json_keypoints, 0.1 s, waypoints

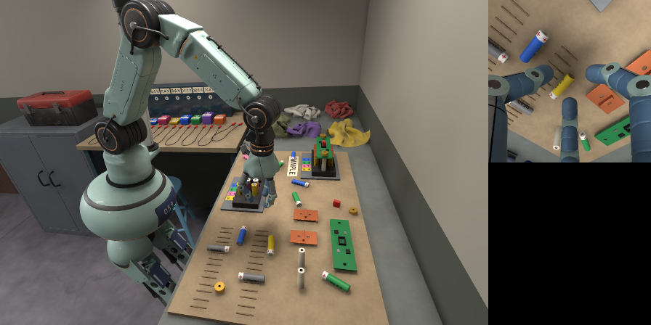R 449 -114 984, -8 0 -100, 97 22 -8, 38, tips 0 -27 147, 24 13 147, -23 13 147. Base. Camera 570 -714 1455, -22 84 -50, 97 20 -9
{"arm": {"points": [458.2, -114.0, 1104.0, 420.9, -120.4, 986.5, 477.1, -107.7, 982.2], "thumb": [0.0, -27.0, 146.9], "index": [23.6, 13.4, 146.6], "middle": [-22.9, 13.3, 147.0]}, "base": [0.0, 0.0, 0.000]}

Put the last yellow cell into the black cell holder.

{"arm": {"points": [487.9, -146.4, 1061.6, 449.1, -151.5, 944.7, 505.3, -143.6, 939.6], "thumb": [0.0, -27.1, 146.9], "index": [23.7, 13.6, 146.6], "middle": [-23.1, 13.3, 147.0]}, "base": [-0.6, -0.1, 0.000]}
